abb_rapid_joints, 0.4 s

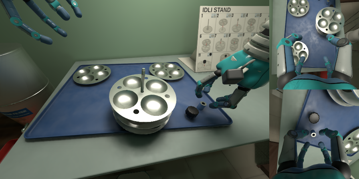R joints 44 67 -61 138 62 -81 98, 313 -242 70, 12 9 -99, 94 -33 9, 40, tips 0 -27 123, 27 0 123, 0 27 123, -27 0 123. L joints 77 66 -70 110 -65 57 -83, 435 133 229, -1 -60 -80, -72 -56 42, 86, tips 0 50 124, 49 0 123, 0 -49 123, -49 0 123. Torso joints 488. Base. Head -6 42. Camera 159 -9 258, 74 -8 -67, -10 -99 0
T_ROB_R: MoveAbsJ [44.4,67.0,-60.8,138.4,62.0,-81.5,97.9], vmax, fine, tool0;
T_ROB_R: g_MoveTo 40.3;
T_ROB_R: Set_thumb [0.0,-27.0,123.0];
T_ROB_R: Set_index [26.6,0.0,123.3];
T_ROB_R: Set_middle [0.0,26.7,123.3];
T_ROB_R: Set_ring [-26.7,0.0,122.9];
T_ROB_L: MoveAbsJ [77.3,65.6,-70.0,109.7,-65.3,56.5,-82.6], vmax, fine, tool0;
T_ROB_L: g_MoveTo 85.6;
T_ROB_L: Set_thumb [0.0,49.5,123.6];
T_ROB_L: Set_index [48.7,0.0,123.1];
T_ROB_L: Set_middle [0.0,-49.4,123.0];
T_ROB_L: Set_ring [-49.4,0.0,123.3];
Set_torso [487.6];
Set_base [0.0,0.0,0.0];
Set_head [-6.0,42.1];

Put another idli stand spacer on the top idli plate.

T_ROB_R: MoveAbsJ [44.4,66.8,-61.6,138.9,60.1,-82.6,98.5], vmax, fine, tool0;
T_ROB_R: g_MoveTo 40.7;
T_ROB_R: Set_thumb [0.0,-26.9,123.0];
T_ROB_R: Set_index [26.5,0.0,123.4];
T_ROB_R: Set_middle [0.0,27.1,123.5];
T_ROB_R: Set_ring [-26.4,0.0,123.7];
T_ROB_L: MoveAbsJ [77.2,65.5,-69.9,109.1,-65.2,56.8,-83.1], vmax, fine, tool0;
T_ROB_L: g_MoveTo 85.3;
T_ROB_L: Set_thumb [0.0,49.7,123.6];
T_ROB_L: Set_index [49.1,0.0,123.1];
T_ROB_L: Set_middle [0.0,-49.1,123.0];
T_ROB_L: Set_ring [-49.7,0.0,123.3];
